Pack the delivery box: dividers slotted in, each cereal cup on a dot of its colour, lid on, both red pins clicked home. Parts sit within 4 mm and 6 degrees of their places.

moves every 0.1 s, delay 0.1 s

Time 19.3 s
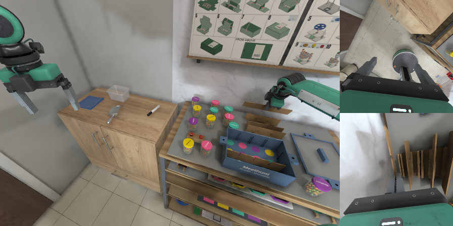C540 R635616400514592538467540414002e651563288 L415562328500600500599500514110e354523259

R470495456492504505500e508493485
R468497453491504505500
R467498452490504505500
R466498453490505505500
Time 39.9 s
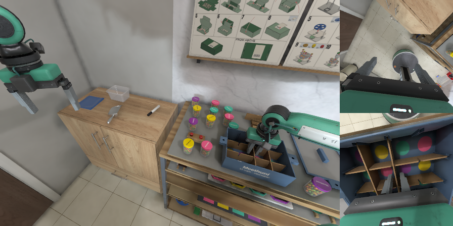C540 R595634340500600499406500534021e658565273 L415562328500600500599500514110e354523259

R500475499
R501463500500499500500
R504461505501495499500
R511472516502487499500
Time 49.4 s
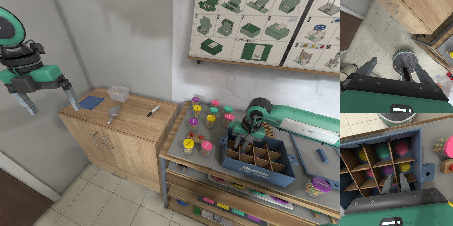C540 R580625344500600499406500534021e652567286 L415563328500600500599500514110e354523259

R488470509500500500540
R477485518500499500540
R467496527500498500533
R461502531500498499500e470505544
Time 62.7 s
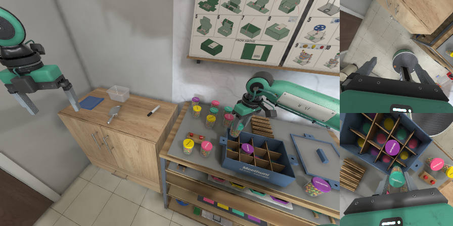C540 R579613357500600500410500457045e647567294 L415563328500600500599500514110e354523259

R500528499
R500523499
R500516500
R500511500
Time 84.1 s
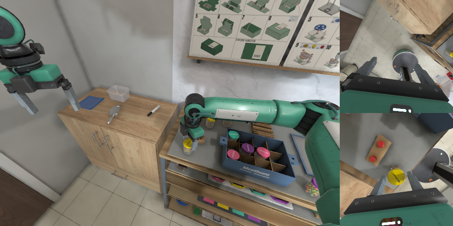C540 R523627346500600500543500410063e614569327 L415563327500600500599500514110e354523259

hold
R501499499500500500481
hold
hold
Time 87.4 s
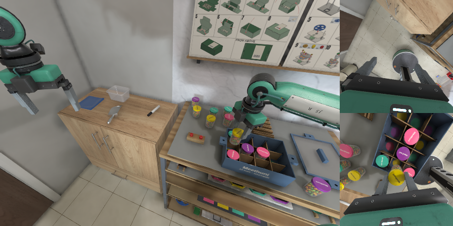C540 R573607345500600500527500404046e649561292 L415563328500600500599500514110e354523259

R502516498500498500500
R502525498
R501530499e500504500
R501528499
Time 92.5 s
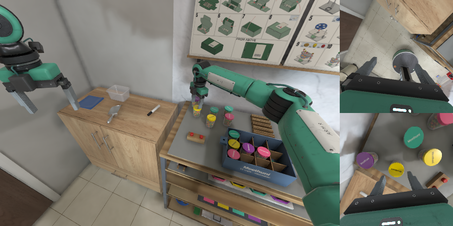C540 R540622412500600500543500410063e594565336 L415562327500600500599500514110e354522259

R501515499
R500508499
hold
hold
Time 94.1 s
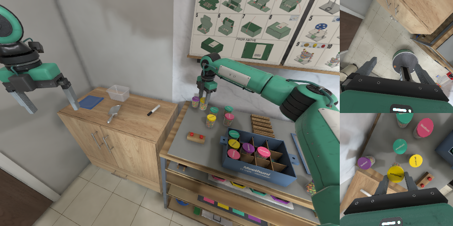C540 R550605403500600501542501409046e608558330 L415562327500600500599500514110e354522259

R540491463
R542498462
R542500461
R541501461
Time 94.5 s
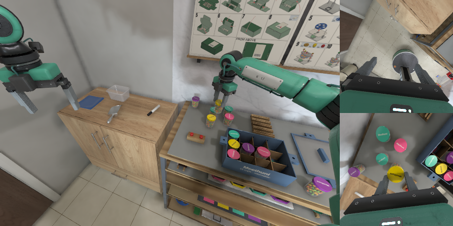C540 R568602387500600501542501409046e628558317 L415562327500600500599500514110e354522259

R541501461
R542501461
R542501461
R541500461
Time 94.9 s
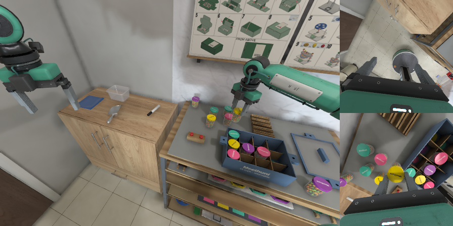C540 R586603371500600501542501409046e644559299 L415562327500600500599500514110e354522259

R541500461499500500500
R541500462
R541500462
R541500462
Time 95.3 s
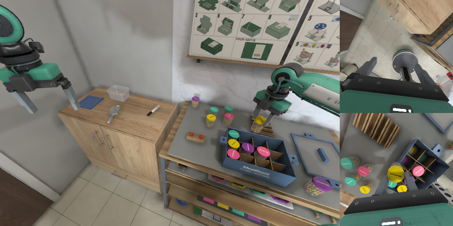C540 R605603355500600501542501409046e656560278 L415562328500600500599500514110e354522259

R538501464
R529504472499500500500
R518507482
R508505492
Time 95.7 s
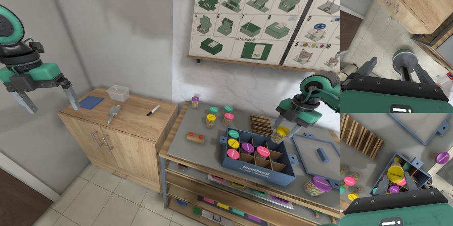C540 R618605343500600500543500409046e661560262 L415562328500600500599500514110e354523260

hold
hold
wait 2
R499499499
hold
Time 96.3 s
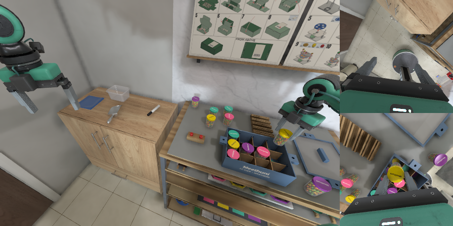C540 R618605343500600500542500409046e661560261 L415562328500600500599500514110e354522259

R498499499
R498499499
hold
hold
R499507499501500498500
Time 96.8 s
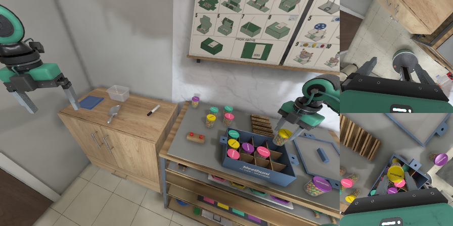C540 R618606343500600500543500409046e661560261 L415562328500600500599500514110e354522259

R498515499502499497500
R499524499
R499530499501500499500
R500528499
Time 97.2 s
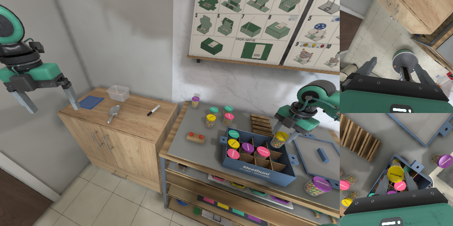C540 R618614343503600501543500410046e661560261 L415562328500600500599500514110e354522259

R500522499
R500516499
R499511499
R499506499
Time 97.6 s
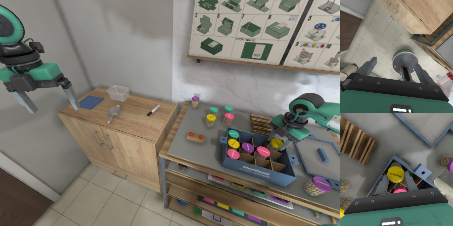C540 R618624343503600502543500410046e661561261 L415562328500600500599500514110e354522259

R500503499
R500501499
R500500499500500500510
R499499499500500500506
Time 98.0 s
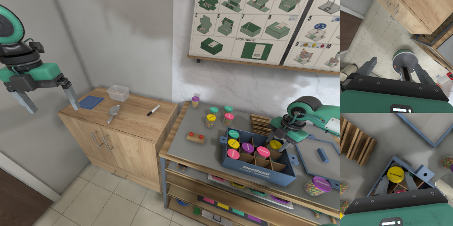C540 R618625343503600502543500410046e661561261 L415562328500600500599500514110e354522259

hold
hold
hold
hold
R500490499
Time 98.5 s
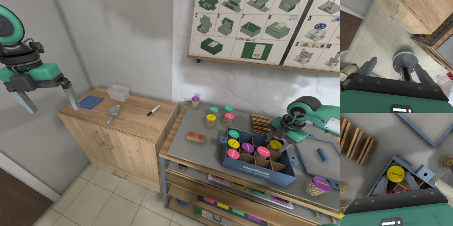C540 R618625343503600502543500410052e661561261 L415562328500600500599500514110e354522259

R500480500
R497473504
R494471511501500500511
R489481526503500499500
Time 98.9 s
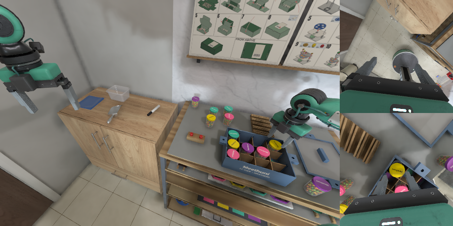C540 R617615346503600502543501410055e660561263 L415562328500600500599500514110e354523259

R484494539504500498500e489500539 Le501499501
R480501546504500499500
R480501548505500499500
R480503547505500498500
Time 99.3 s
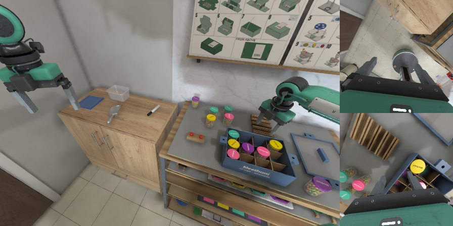C540 R609614365505600508543505410063e655561281 L415562328500600500599500514110e354522259

R480502547506500498500
R480502547506500499500
R480502548505500499500
R480502548505500499500e473501539
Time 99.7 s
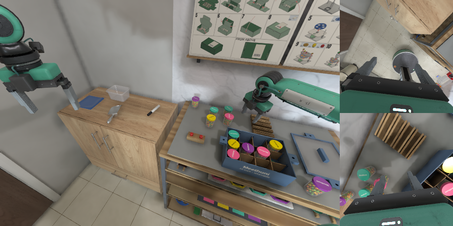C540 R600616386506599515543511410063e645563298 L415562328500600500599500514110e354522259

R480502548506500498500e472500536
R480502546506500498500
R482503543505500499500
R487505532
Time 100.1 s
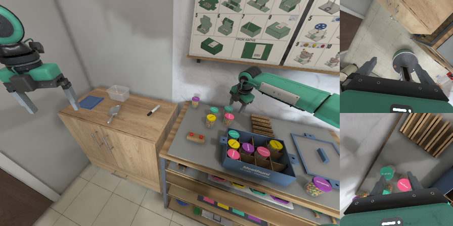C540 R591618406508597522543516411063e632563313 L415562327500600500599500514110e354522259

R492507520
R496505508
R499502501
hold
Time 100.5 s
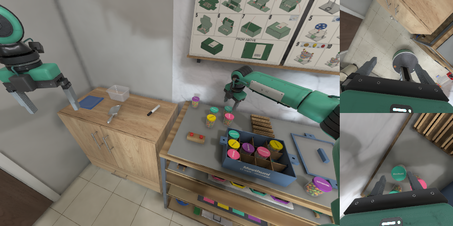C540 R589620412508597523543517411063e628564317 L415562327500600500599500514110e354522258

hold
hold
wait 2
R501498499
hold
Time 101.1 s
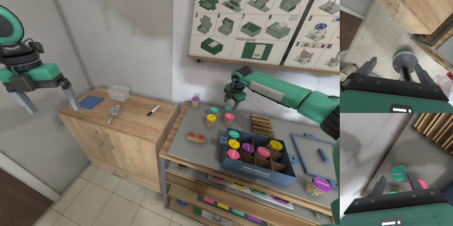C540 R589620412508597523543517412063e628564317 L415562327500600500599500514110e354522259

hold
hold
R502506498498500501500
R504514498496500501500
R503516499492500503500
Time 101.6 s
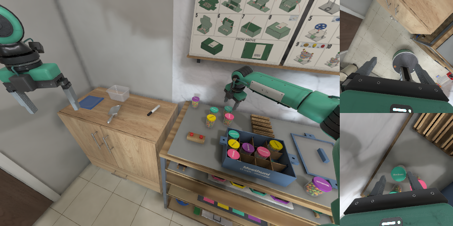C540 R590622412507598521543516411063e628565317 L415562327500600500599500514110e354522259

R501513499488500505500
R499508499487500505500
R499503498489500504500
R500499498494500502500
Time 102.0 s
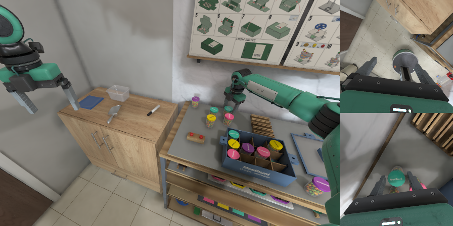C540 R590627412501600504543503410063e621567322 L415562327500600500599500514110e354522258

R500498498
R500498499500500500500
R500499499500500500481
hold
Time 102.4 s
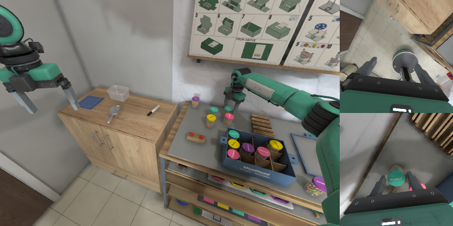C540 R590627412500600500543500410062e620567323 L415562327500600500599500514110e354522259

R500499499
hold
R500498499501500500500
R500496499505500498500
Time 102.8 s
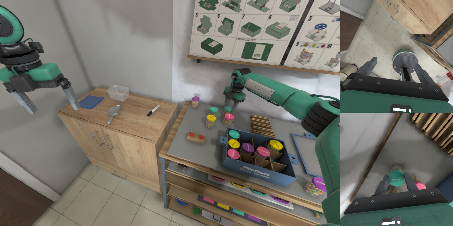C540 R590627412500600500543500410046e620567323 L415562327500600500599500514110e354522258

R500493499510500496496
R500490499513500495500
R500486498514500495500
R500475498512500496500
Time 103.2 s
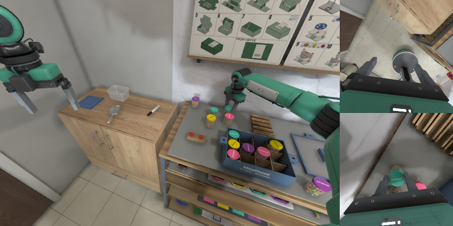C540 R590624412506599516543512411046e627565317 L415562327500600500599500514110e354522259

R500463499510500497500
R499459499509500497500
R499463495507500497500
R498471483505499498500
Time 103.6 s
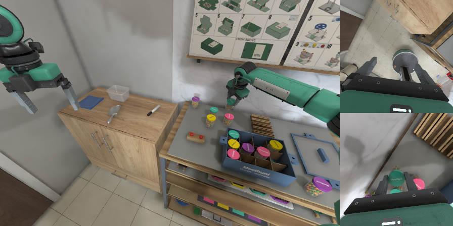C540 R590609411511595531544523413045e632560314 L415562327500600500599500514110e354522259

R497480471503498498500e516491483
R496490457499497499500
R494497447494497501500
R494501442491497502500
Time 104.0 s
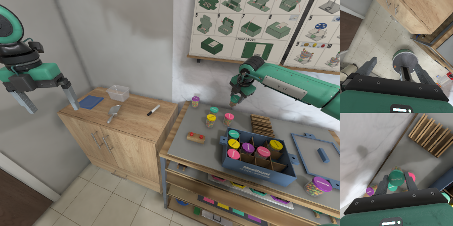C540 R589602397512594533547524415045e640558304 L415562327500600500599500514110e354522259

R494502442491496502500
R494501443491496502500
R493501442491496503500
R493501442491496503500
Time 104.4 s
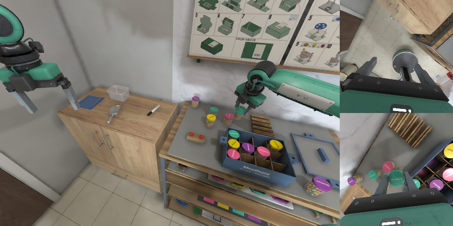C540 R587602372508597522552515416045e648558293 L415562328500600500599500514110e354522259

R494501442491496502500e512498477
R494500442491496502500e512498477
R493500442491497503500e511500476
R493500442491497503500e511501476
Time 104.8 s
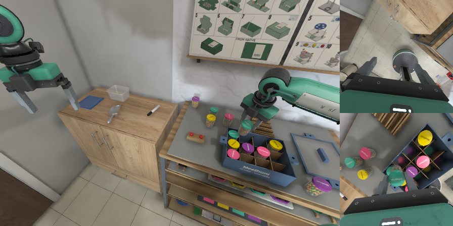C540 R584603348504599511556507418045e654558282 L415562328500600500599500514110e354522259

R494501445492496503500e509502477
R496505459494497502500e506501482
R497508474496498501500
R498505488497499501500
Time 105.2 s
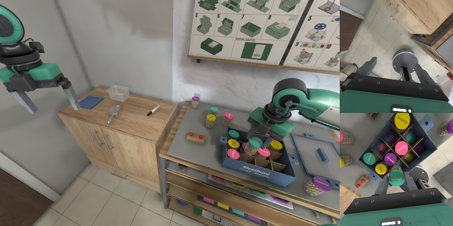C540 R582604328500600502560501420045e658559274 L415562328500600500599500514110e354522259

R499502496
hold
hold
hold
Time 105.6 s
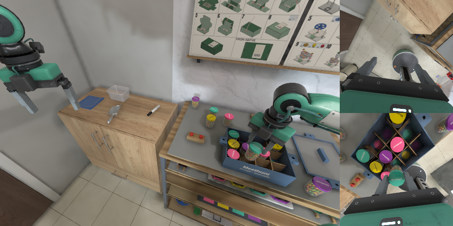C540 R582606326500600500560500420045e658559273 L415562328500600500599500514110e354522259

R502507500
R503516501
R502525501
R500530500
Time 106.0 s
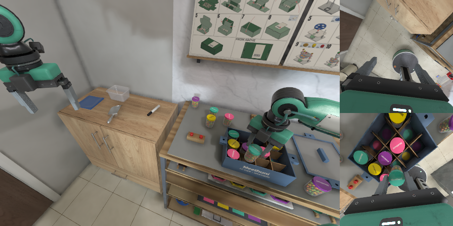C540 R583612327500600500560500420045e658560272 L415562328500600500599500514110e354522259

R500528499
R500522499
R499516499
R499511499
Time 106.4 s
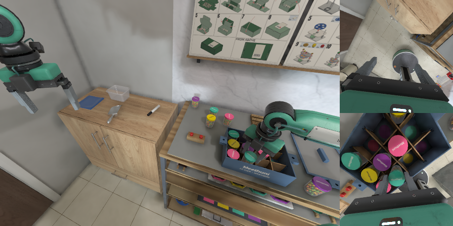C540 R583623327500600500560500420045e658562272 L415562328500600500599500514110e354522259

R500507499
R500503499
R500501499
R499500498500500500510
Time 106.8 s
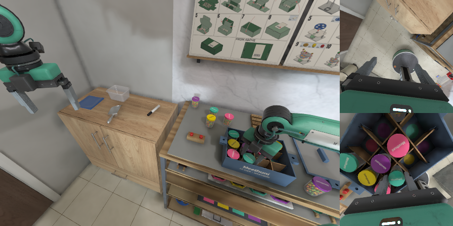C540 R583625327500600500560500420045e658562273 L415562328500600500599500514110e354522259

R499499499500500500506
R500499499
hold
hold
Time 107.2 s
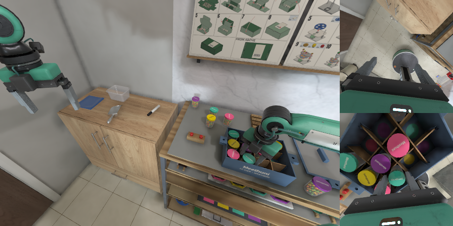C540 R583625327500600500560500420051e658562272 L415562328500600500599500514110e354522259

hold
R499489499
R499478500
R497471506501499499500
R494471515502498498511
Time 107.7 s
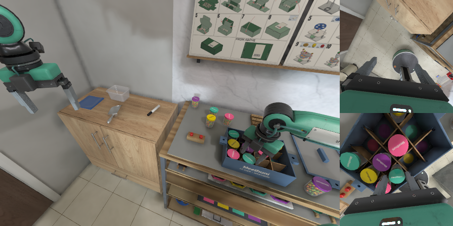C540 R583619327500600500560500420051e658561274 L415562328500600500599500514110e354522259

R488482531503497498500e488496533
R484495545504497497500e481498545
R482501552505496496500e477499548
R481502552505496496500
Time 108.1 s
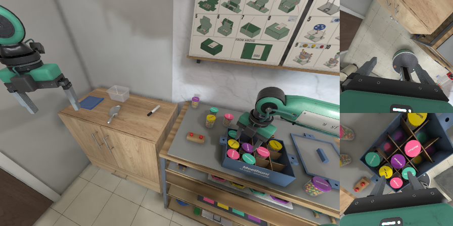C540 R577614343504600505564501423062e650560290 L415562328500600500599500514110e354522259

R481501551505496496500
R482502551505495496500
R482502552506495496500
R481502552506496496500e469498536
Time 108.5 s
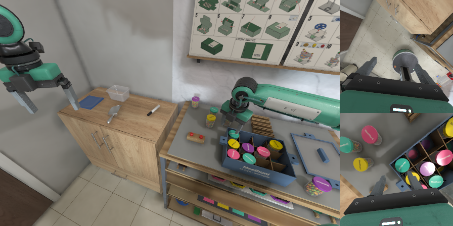C540 R569615365509599512569502428062e638561307 L415562328500600500599500514110e354522259

R481501552505496496500
R482500552505496495500
R482502552506496495500
R482502552506495496500
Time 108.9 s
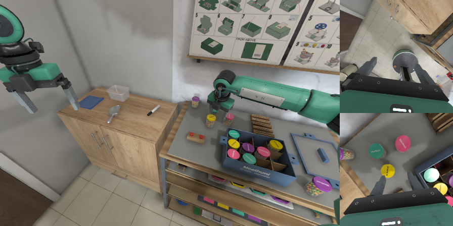C540 R560616388514597519573503432062e623560321 L415562327500600500599500514110e354522259

R482501552505495496500
R482501552505496495500
R482501552505496495500
R482501552505496495500
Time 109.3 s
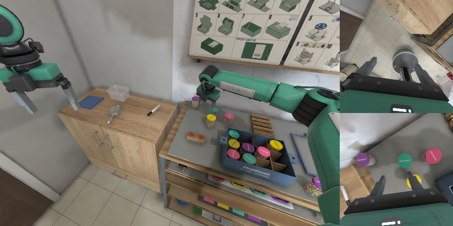C540 R551617411519595526578502437062e604561332 L415562327500600500599500514110e354522259

R482501552505496495500
R483501549505496495500
R488503537505497496500
R493506523504498498500
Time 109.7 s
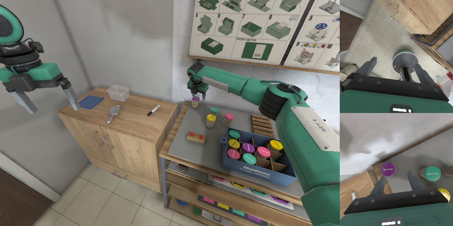C540 R543618433523592532581500442062e582561339 L415562327500600500599500514110e354522258

R499504510502498499500
R501501502
hold
hold
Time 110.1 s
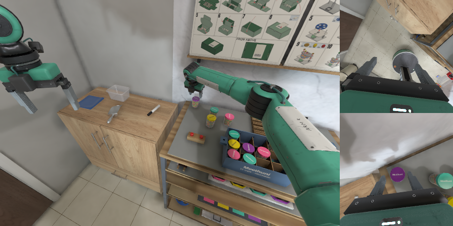C540 R542620437524591535582500443062e579562339 L415562327500600500599500514110e354522258

hold
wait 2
R502500499
hold
hold
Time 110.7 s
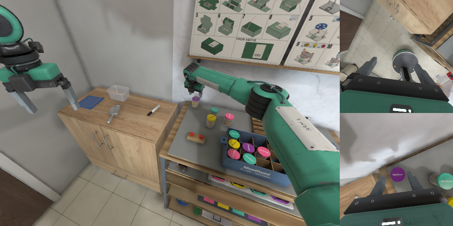C540 R542620437524591535582500443062e579563339 L415562327500600500599500514110e354522258

hold
R503508499
R504517499
R504520499
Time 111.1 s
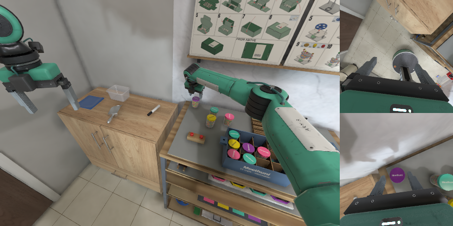C540 R543624438524591535582500443062e579564339 L415562327500600500599500514110e354522258

R502516499
R500509498
R500502498
hold
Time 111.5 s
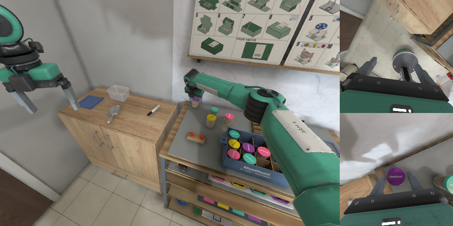C540 R543629437524591535582500443062e579567339 L415562327500600500599500514110e354522258

R501498499500500500481
R501499499
hold
hold
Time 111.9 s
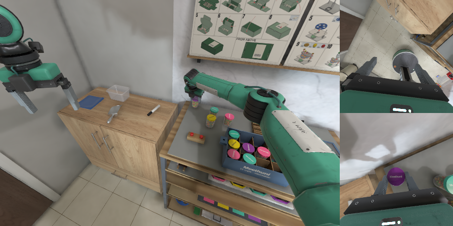C540 R543629438524591535582500443047e579567339 L415562327500600500599500514110e354522258

R501497498
R502489497
R504478494500501500497
R511468483501502501500
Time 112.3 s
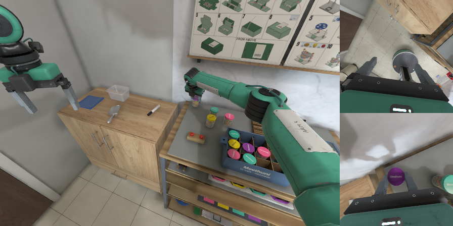C540 R544624437524591535582500443046e581564339 L415562327500600500599500514110e354522258

R519462472501503501500
R524461466500503502500
R525463464500503502500
R528472460500503501500
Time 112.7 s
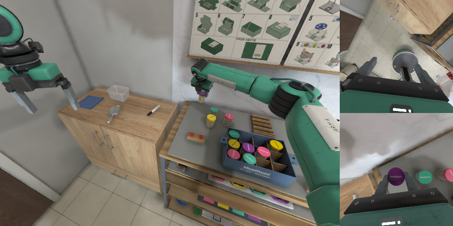C540 R553608424524590535580502440046e601556333 L415562327500600500599500514110e354522258

R530482456499504500500
R532491454499505500500
R533497453499505500500
R533500452499504500500
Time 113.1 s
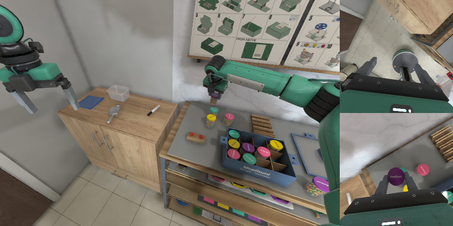C540 R567603405526590534576502435046e620554323 L415562327500600500599500514110e354522259

R533500452499504500500
R533501452499505500500
R533501452499505500500
R533501451499505500500
